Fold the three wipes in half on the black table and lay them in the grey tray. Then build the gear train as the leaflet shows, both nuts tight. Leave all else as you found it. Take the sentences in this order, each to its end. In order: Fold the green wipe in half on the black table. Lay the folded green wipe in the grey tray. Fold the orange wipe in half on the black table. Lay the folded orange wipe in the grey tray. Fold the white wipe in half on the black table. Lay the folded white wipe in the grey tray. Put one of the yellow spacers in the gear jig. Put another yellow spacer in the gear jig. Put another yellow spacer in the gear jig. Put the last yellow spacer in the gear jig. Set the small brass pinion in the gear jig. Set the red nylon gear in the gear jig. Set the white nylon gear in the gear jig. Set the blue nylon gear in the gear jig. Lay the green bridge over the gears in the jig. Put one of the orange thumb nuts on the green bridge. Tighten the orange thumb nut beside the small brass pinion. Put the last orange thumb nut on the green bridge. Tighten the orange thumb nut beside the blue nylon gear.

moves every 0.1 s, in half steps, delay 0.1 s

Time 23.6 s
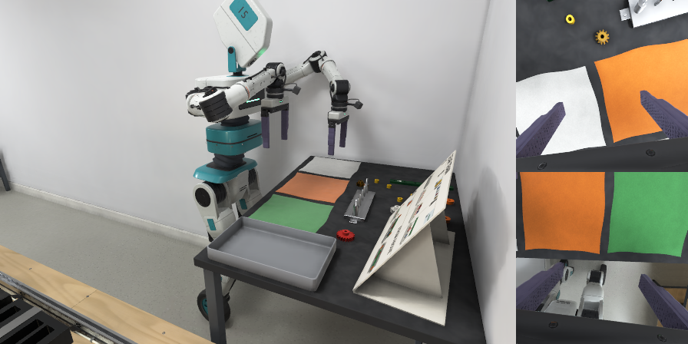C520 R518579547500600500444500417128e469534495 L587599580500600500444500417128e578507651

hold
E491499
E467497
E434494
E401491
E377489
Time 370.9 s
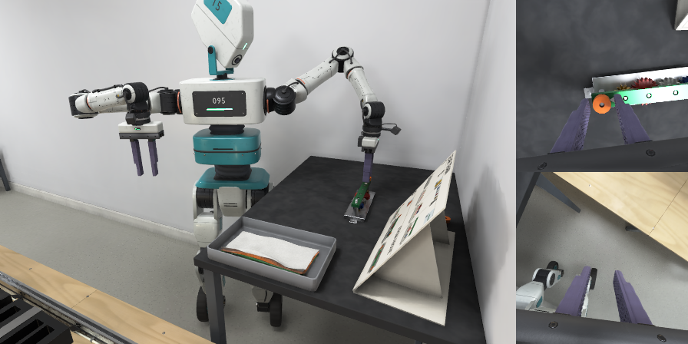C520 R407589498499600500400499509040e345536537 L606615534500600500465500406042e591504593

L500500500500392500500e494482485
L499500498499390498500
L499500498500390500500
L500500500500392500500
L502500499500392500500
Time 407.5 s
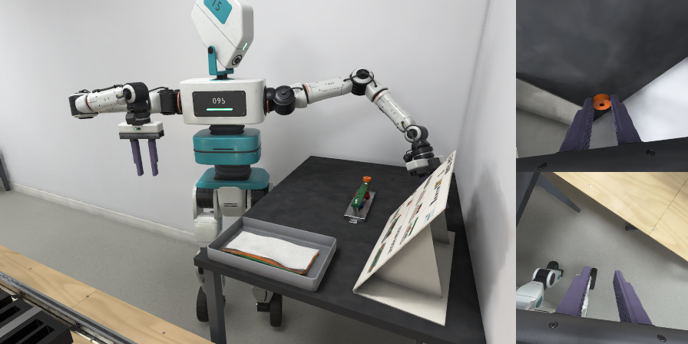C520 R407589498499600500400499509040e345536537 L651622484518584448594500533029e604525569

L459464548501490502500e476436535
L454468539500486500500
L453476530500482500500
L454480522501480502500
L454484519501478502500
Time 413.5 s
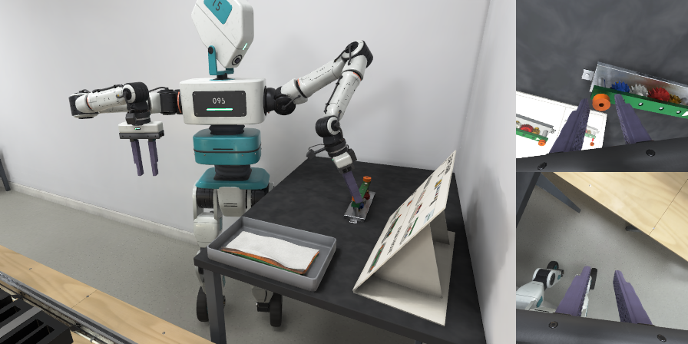C520 R407589498499600500400499509040e345536537 L583614489538592495505504600044e589501539

L498500501499486526500
L498502501501486524500
L499502498501486524500
L499500498501484524500
L498500501502484526500
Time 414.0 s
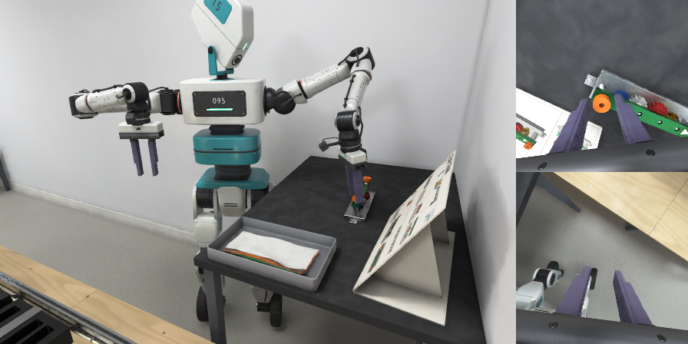C520 R407589498499600500400499509040e345536537 L582614489518598497492504600044e595506549

L498502501502486523500
L500500500502492513500
hold
L500500500
hold
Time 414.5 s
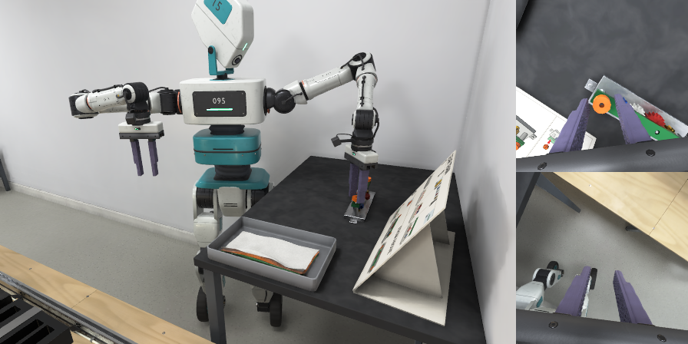C520 R407589498499600500400499509040e345536537 L582614489500600500480500598044e598510553

L500500500500496500500
L500500500500478500500
L500500500500456500500e492486493
L500500500500430500500
L500500500500408500500
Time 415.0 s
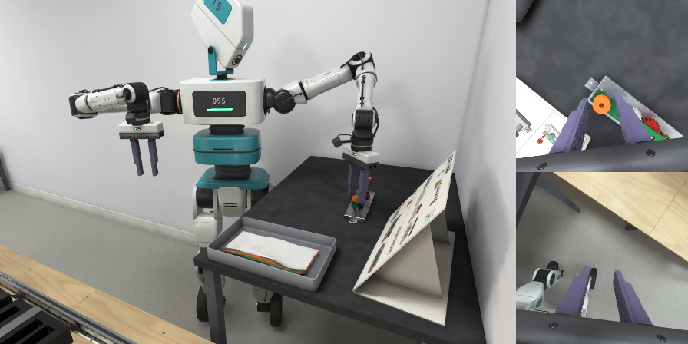C520 R407589498499600500400499509040e345536537 L582614489500600500469500595044e597509552

L500500500500398500500e485474486
L500500500500398500500
L499500498500398500500e480472483
L500500500500398500500
L500498500500398500500e477472482
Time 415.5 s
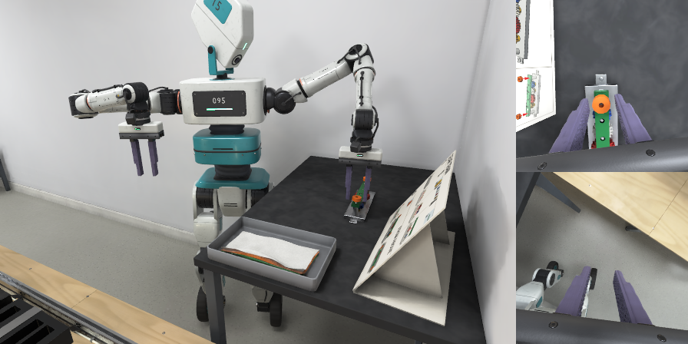C520 R407590498499600500400499509040e345536537 L582614489500600500404500527044e593502548

L500500500500398500500
L500500500500398500500e472470479
L500500500500398500500
L500500500500398500500
L500500500498398501500e483484488
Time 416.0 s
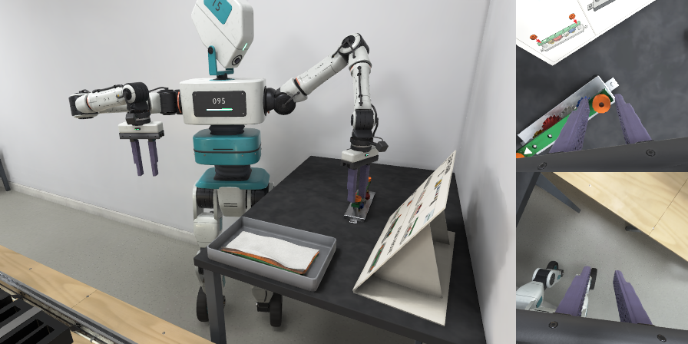C520 R407589498499600500400499509040e345536537 L582614489500600500417500444044e586495543

L500500500498398501500e495494496
L500500500500398500500e500500500
L500500500500398500500e501502502
L500500500500398500500e500500500
L500500500500398500500e501500502
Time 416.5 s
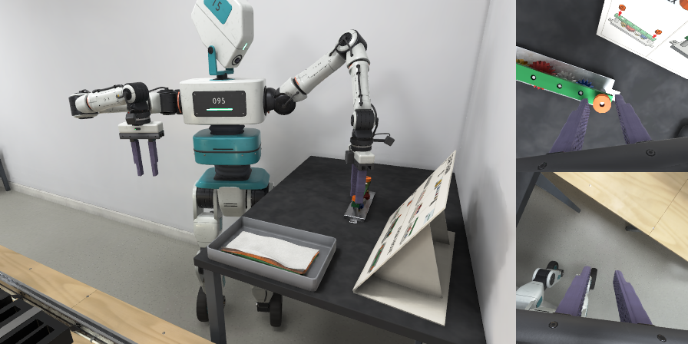C520 R407590498499600500400499509040e345536537 L582614489500600500509500400044e584493541

L500500500500400500500e501500502
L499500498498418501500
L500500500500442500500
L500500500500470500500
hold
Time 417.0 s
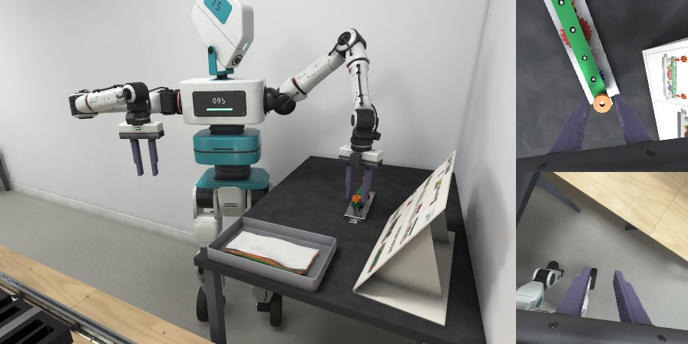C520 R407589498499600500400499509040e345536537 L582614489500600500578500437044e582492540

hold
hold
L501500502500500500460
L503500500500500500460
L503500500500500500460
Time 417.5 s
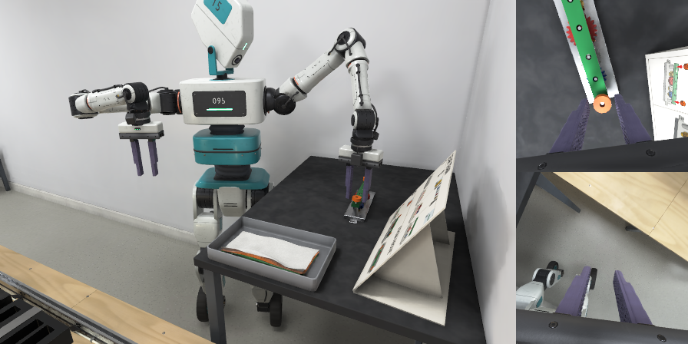C520 R407589498499600500400499509040e345536537 L582614489500600500581500441044e582491540

L500500500500500500463
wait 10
L500502500
hold
L500504500
hold
hold
L500504500500522500500
L500504500500550500500
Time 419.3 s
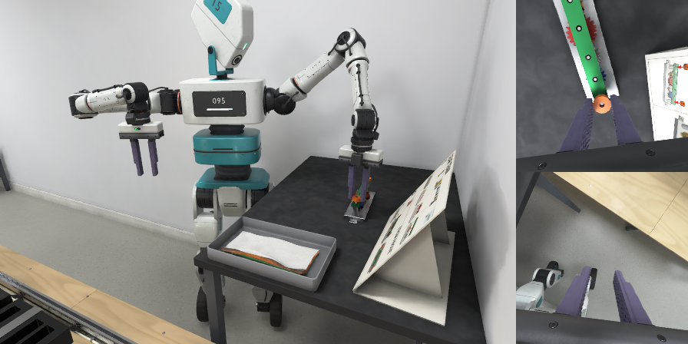C520 R407589498499600500400499509040e345536537 L582614489500600500579500439029e582491540

L500504500500578500500
L500504500500598500500
L500504500500608500500e530530523
L500504500500610500500
L500504500500610500500
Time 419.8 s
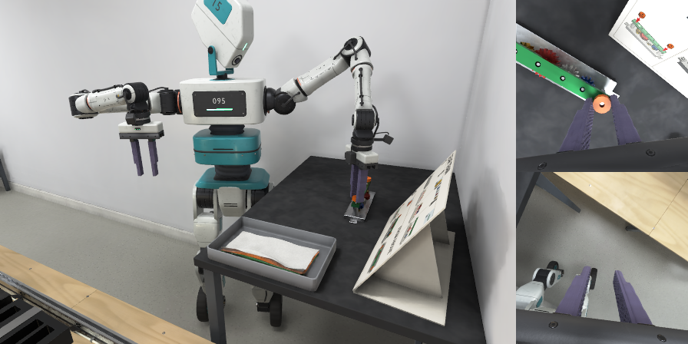C520 R407590498499600500400499509040e345536537 L582614489500600500509500400029e589498545

L500504500500610500500e523530518
L500504500500610500500
L500504500500612500500
L500504500500612500500e518526514
L500504500500610500500
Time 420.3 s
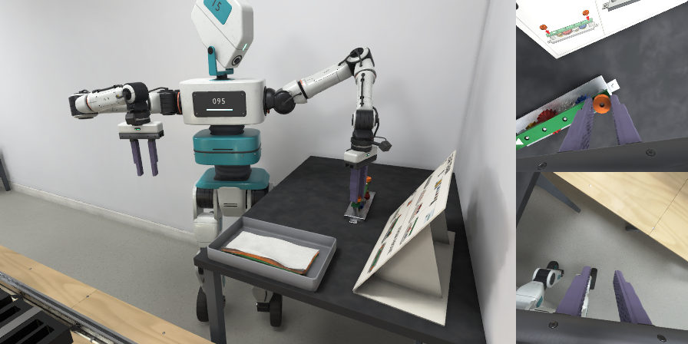C520 R407589498499600500400499509040e345536537 L582614489500600500419500441029e596506551

L500504500500610500500
L500504500500610500500e512520513
L500504500500610500500
L500504500500610500500
L500504500500610500500
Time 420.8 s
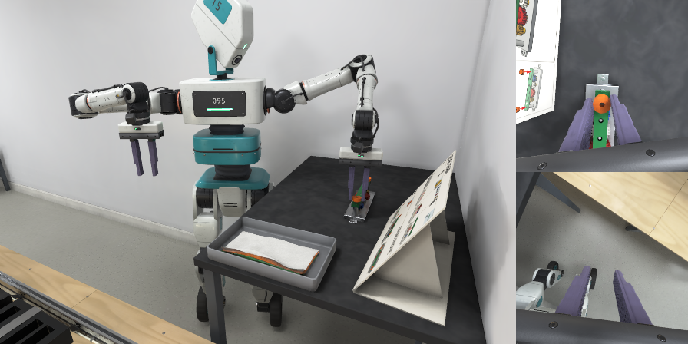C520 R407589498499600500400499509040e345536537 L582614489500600500408500538029e599512553

L500504500500610500500e506514505
L500504500500612500500
L500504500500612500500
L500504500500610500500
L500504500500610500500
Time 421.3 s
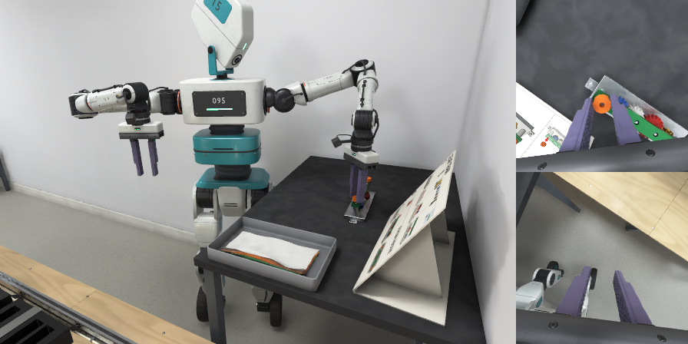C520 R407589498499600500400499509040e345536537 L582614489500600500485500599029e601517555

L500504500500610500500
L500504500500610500500e501506502
L500504500500610500500
L500504500500610500500
L500504500500612500500
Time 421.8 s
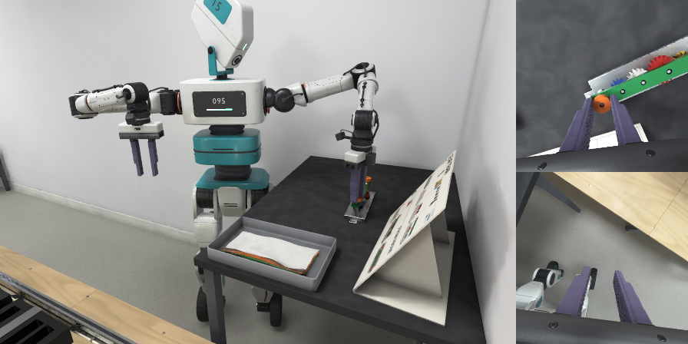C520 R407590498499600500400499509040e345536537 L582614489500600500577500564029e602519556

L500504500500608500500
L500504500500588500500
L500504500500564500500
L500504500500534500500
L500504500500512500500
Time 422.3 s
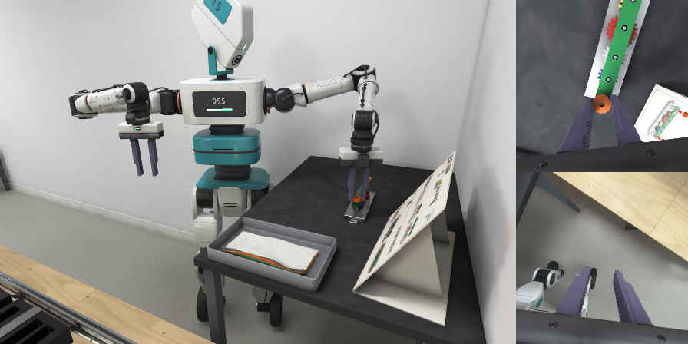C520 R407589498499600500400499509040e345536537 L582614489500600500600500494029e603521557

hold
hold
L500504500500500500515
L500504500500500500513
hold
L500502500
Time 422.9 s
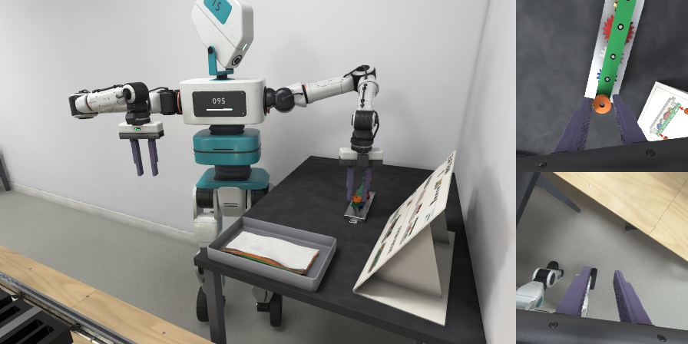C520 R407589498499600500400499509040e345536537 L582615489500600500599500489044e603522557

hold
hold
hold
hold
L500500500500478500500
L500500500500450500500
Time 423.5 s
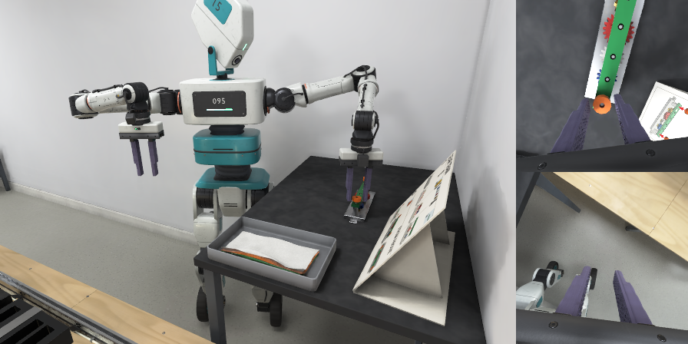C520 R407589498499600500400499509040e345536537 L582615489500600500599500489042e603522557

L500500500500422500500e496490495
L500500500500402500500
L500500500500394500500
L502500499500392500500
L500500500500392500500
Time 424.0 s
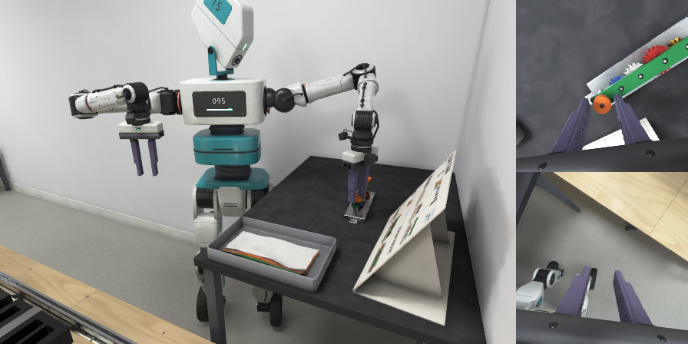C520 R407589498499600500400499509040e345536537 L582615489500600500574500567042e602520556

L500500500500392500500e495486494
L500500500500392500500
L500500500500390500500
L500500500500390500500
L500500500500392500500e495486496
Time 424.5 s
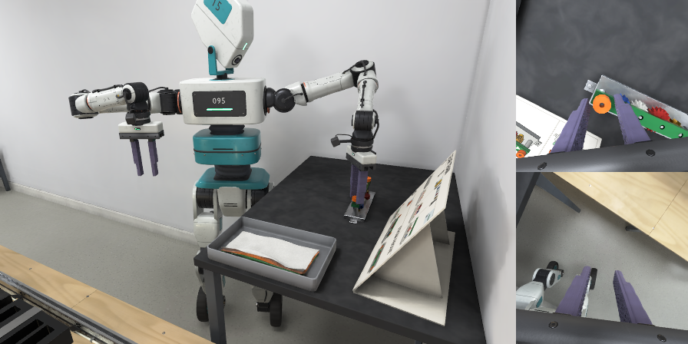C520 R407589498499600500400499509040e345536537 L582615489500600500491500600042e601517555

L500500500500392500500
L500500500500390500500
L500500500500390500500e492482493
L500500500500392500500
L500500500500392500500e491480492
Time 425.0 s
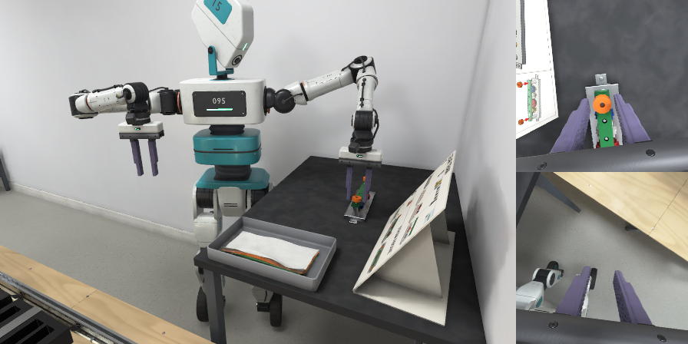C520 R407589498499600500400499509040e345536537 L582615489500600500410500543042e599513554

L500500500498392501500
L500500500498392501500e487476490
L498500501501390502500
L500500500501390502500
L500500500500392500500e482474486
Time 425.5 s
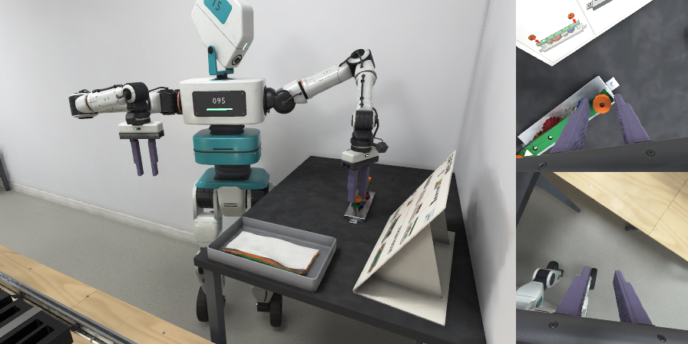C520 R407589498499600500400499509040e345536537 L582615489500600500416500445042e596507551

L500500500500392500500
L499498498500392500500e478470481
L500500500500392500500
L500500500500392500500e473468480
L500500500498392501500
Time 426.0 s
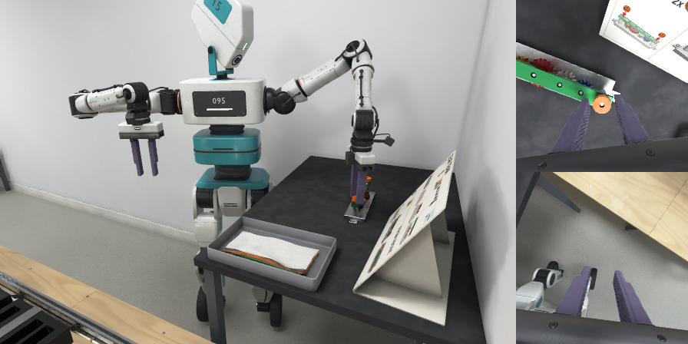C520 R407589498499600500400499509040e345536537 L582615489500600501514501401042e591500546

L500500500500394500500
L500500500500414500500
L500500500500438500500e477480482
L500500500500468500500
L500500500500490500500
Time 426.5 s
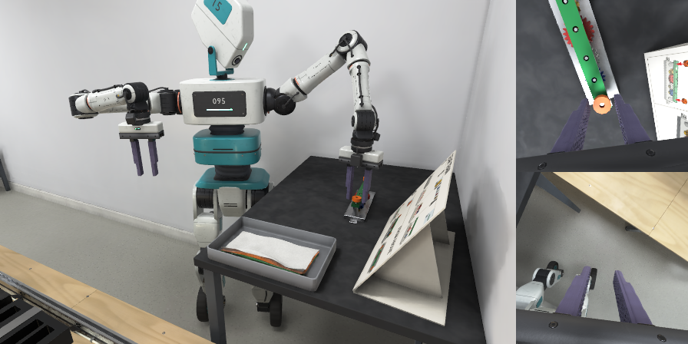C520 R407589498499600500400499509040e345536537 L582615489500600500578500437042e584493541

hold
hold
L500500500500502500460
L500500500500500500460
L500500500500500500460
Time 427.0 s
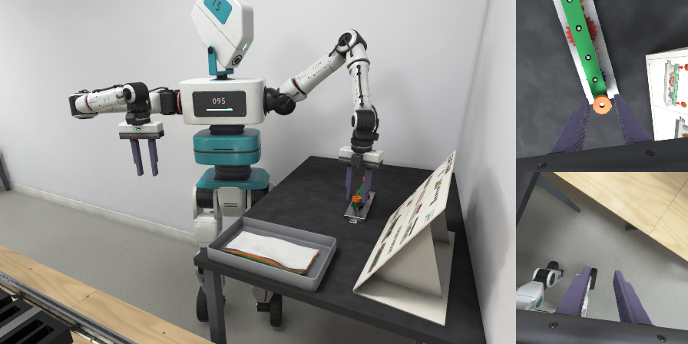C520 R407589498499600500400499509040e345536537 L582615489500600500580500441042e583493540

hold
L500500500500500500490
L500500500500500500490
L500500500500500500490
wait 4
L500500500500524500500
L500500500500550500500
L500500500500576500500
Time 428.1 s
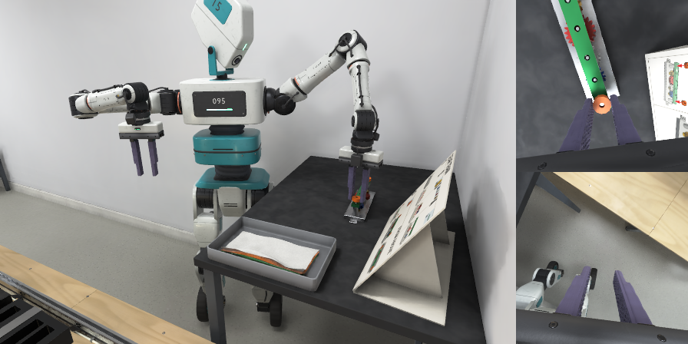C520 R407590498499600500400499509040e345536537 L582615489500600500576500435029e584493541

L500500500500598500500e530526523
L500500500500606500500
L500500500500608500500
L500500500500608500500e526532521
L500500500500608500500
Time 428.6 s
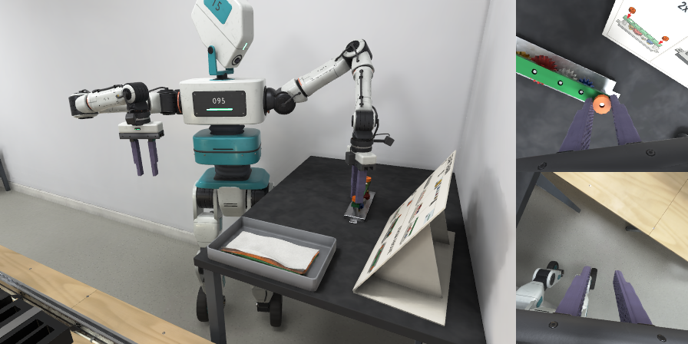C520 R407589498499600500400499509040e345536537 L582615489500600500498500400029e592501547

L500500500500610500500e518524517
L500500500500610500500
L500500500500608500500
L500500500500608500500e514522512
L500500500500608500500
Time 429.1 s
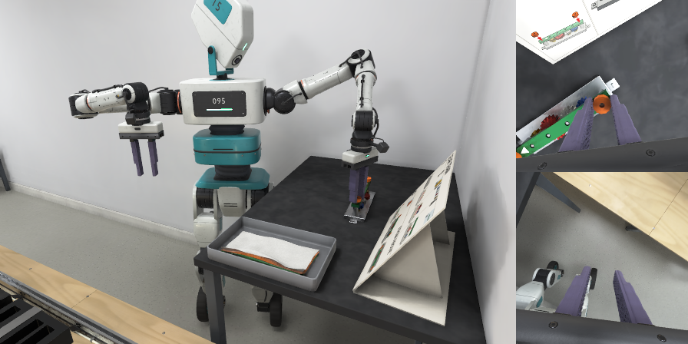C520 R407589498499600500400499509040e345536537 L582615489500600500414500450029e597508551

L500500500500608500500
L500500500500610500500
L500500500500610500500e506514508
L500500500500608500500
L500500500500608500500
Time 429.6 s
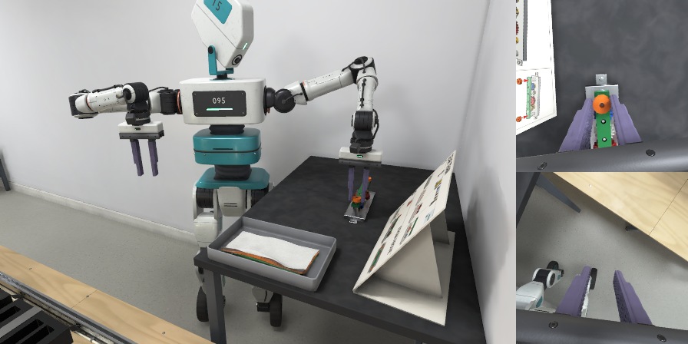C520 R407590498499600500400499509040e345536537 L582615489500600500408500539029e600514554

L500500500500610500500
L500500500500610500500e504510502
L500500500500608500500
L500500500500608500500
L500500500500610500500
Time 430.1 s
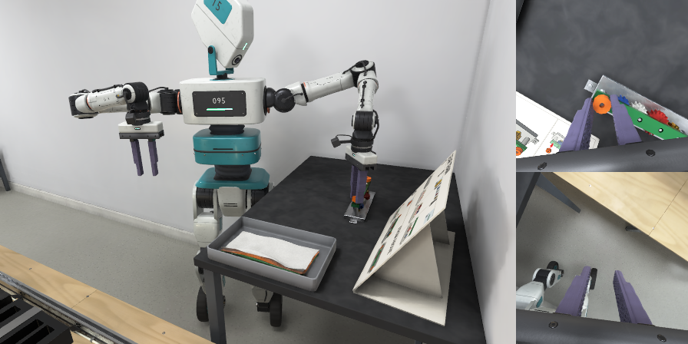C520 R407589498499600500400499509040e345536537 L582615489500600500496500600029e601518555

L500500500500610500500
L500500500500608500500
L500500500500608500500
L500500500500608500500e500502500
L500500500500606500500
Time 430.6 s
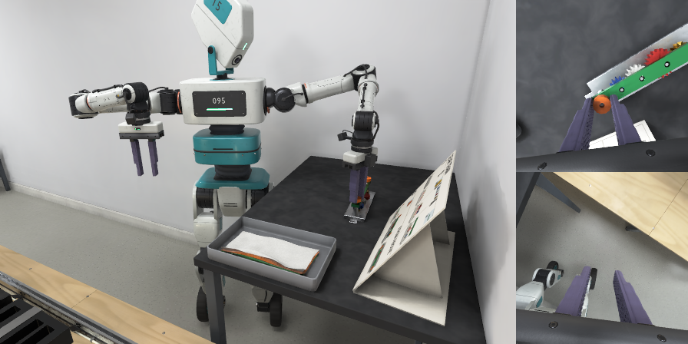C520 R407589498499600500400499509040e345536537 L582615489500600500577500563029e602521556

L500500500500586500500
L500500500500562500500
L500500500500534500500
hold
hold
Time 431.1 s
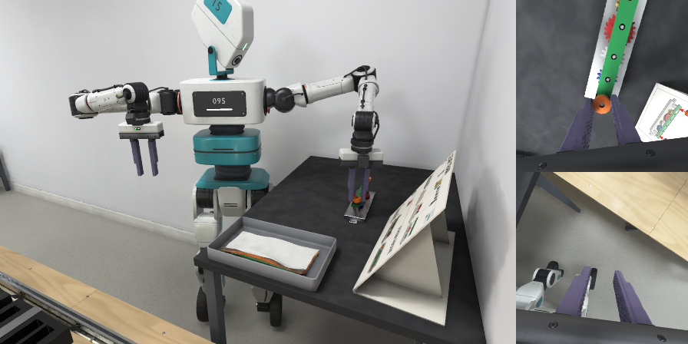C520 R407589498499600500400499509040e345536537 L582615489500600500599500489029e603522556

L500500500500500500514
L500500500500500500513
hold
hold
hold
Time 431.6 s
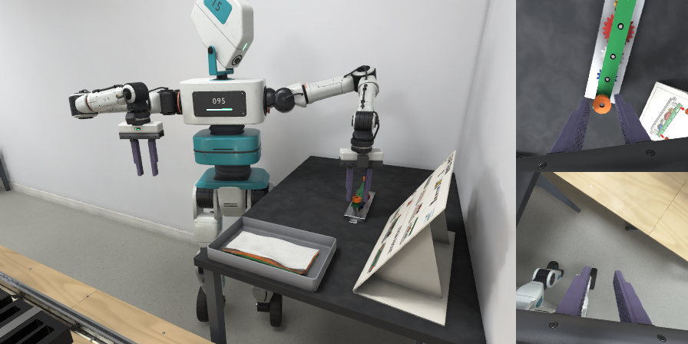C520 R407589498499600500400499509040e345536537 L582615489500600500599500489042e603522556

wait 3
L500500500500478500500
L500500500500450500500
L500500500500422500500
L500500500500402500500
L500500500500394500500
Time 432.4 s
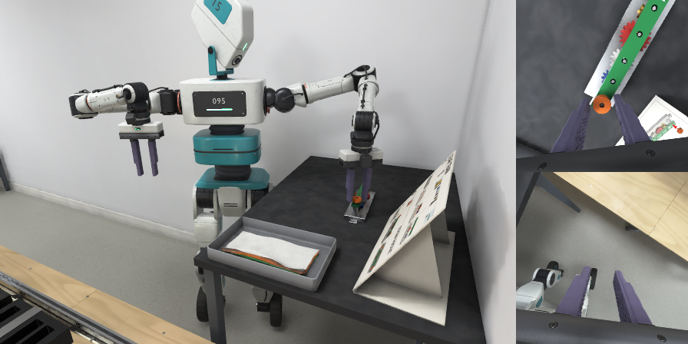C520 R407589498499600500400499509040e345536537 L582615489500600500597500523042e602521556

L500500500500392500500e495486494
L500500500500392500500
L500500500500392500500
L500500500500390500500
L500500500500390500500
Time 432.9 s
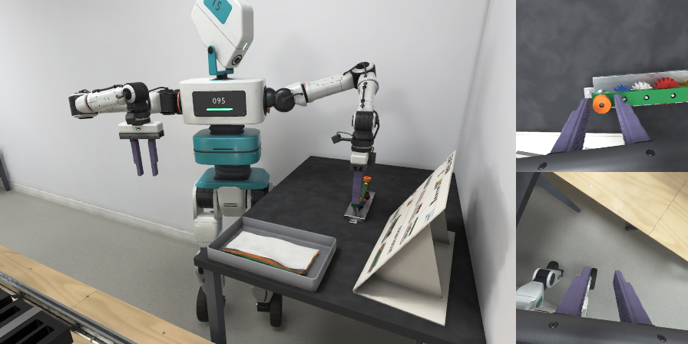C520 R407589498499600500400499509040e345536537 L582615489500600500532500595042e602518556

L500500500502392499500
L500500500500392500500e494486492
L500500500500392500500
L500498500500392500500
L500500500500390500500e492484493
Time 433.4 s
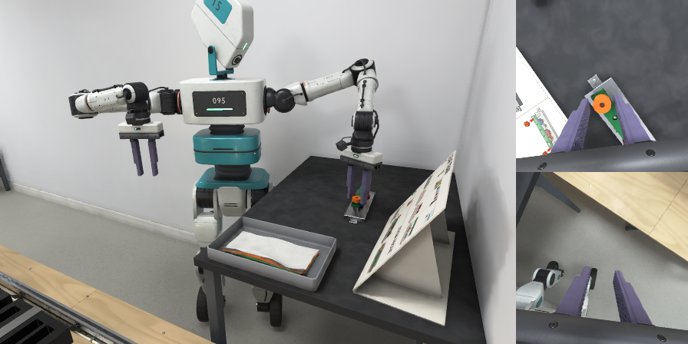C520 R407589498499600500400499509040e345536537 L582615489500600500435500576042e601515555

L500500500500390500500
L500500500500392500500
L500500500500392500500e491480492
L500500500500392500500
L500500500500392500500e487476490
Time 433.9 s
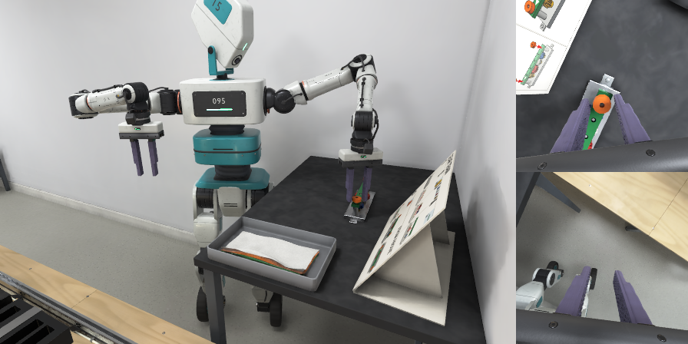C520 R407589498499600500400499509040e345536537 L582615489500600500400500494042e598511552

L500500500498390501500
L500500500498390501500e484474489
L500500500500392500500
L500500500500392500500e480472483
L499500498498392501500
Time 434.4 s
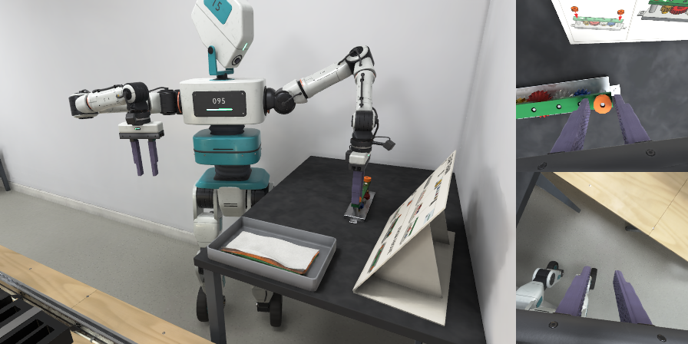C520 R407589498499600500400499509040e345536537 L582615489500600500463500407042e594504549

L500500500498392501500e476470481
L500500500500390500500
L500500500500394500500
L500498500498414501500
L500500500498440501500e482482486
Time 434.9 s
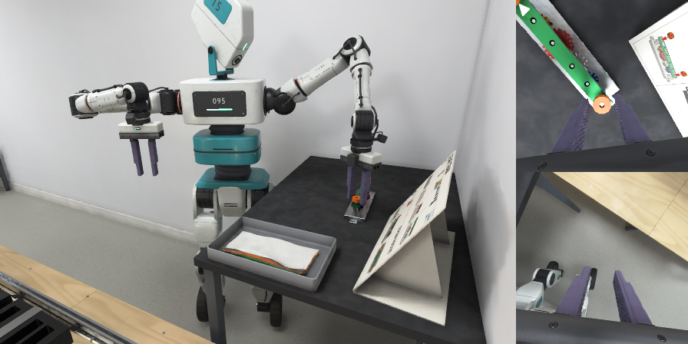C520 R407589498499600500400499509040e345536537 L582615489501600500560500420042e587496543

L500500500500468500500
hold
hold
hold
L500500500500500500460
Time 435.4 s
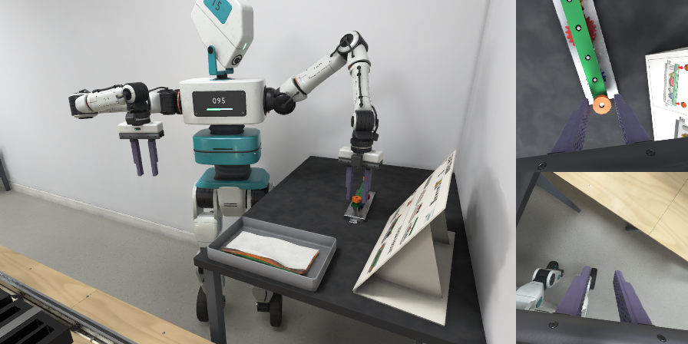C520 R407590498499600500400499509040e345536537 L582615489500600500581500441042e585494541

L500500500500500500460
L500500500500500500460
hold
L500500500500500500490
L500500500500500500490
L500500500500500500490
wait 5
L500500500500522500500
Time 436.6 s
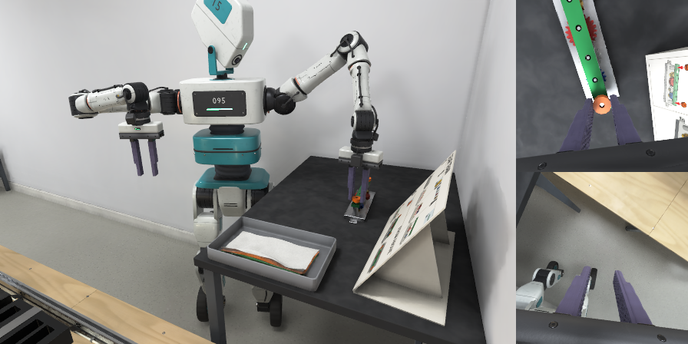C520 R407589498499600500400499509040e345536537 L582615489500600500580500441029e585494541

L500500500500550500500
L500500500500578500500
L500500500500598500500e527528522
L500500500500606500500
L500500500500608500500
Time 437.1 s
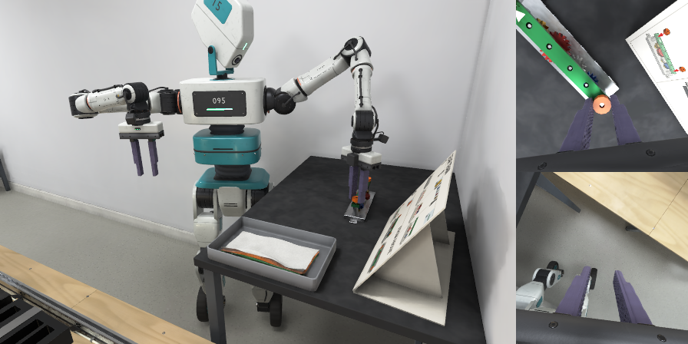C520 R407590498499600500400499509040e345536537 L582615489500600500538500408029e590498545

L500500500500608500500e523530518
L500500500500608500500
L500500500500608500500
L500500500500610500500e514524512
L500500500500610500500
